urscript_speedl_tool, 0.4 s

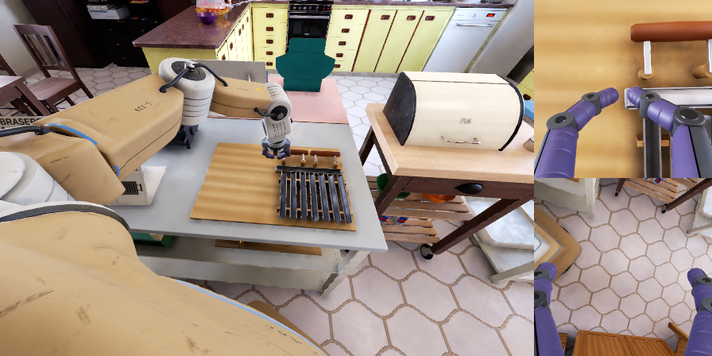R 439 177 -102, 15 90 41, 97 -21 12, 126, tips 0 -74 146, 0 74 147. L 33 530 572, 3 90 44, 100 0 -7, 8, tips 0 12 146, 0 -12 147. Base. Head 34 49. Camera 611, 0 75 66, 100 0 0

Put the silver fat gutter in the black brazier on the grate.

speedl(in_tool([0.000, 0.006, 0.004, 0.00, 0.00, 0.00]), a=5) # right
rq_move(0) # right
set_thumb([0.000, 0.000, 0.000]) # right
set_index([0.000, 0.000, 0.000]) # right
speedl(in_tool([0.001, 0.004, 0.002, 0.00, 0.00, 0.00]), a=5) # left
rq_move(239) # left
set_thumb([0.000, 0.000, 0.000]) # left
set_index([0.000, 0.000, 0.000]) # left
set_base([0.000, 0.001, -0.002])
set_head([0.00, 0.00])
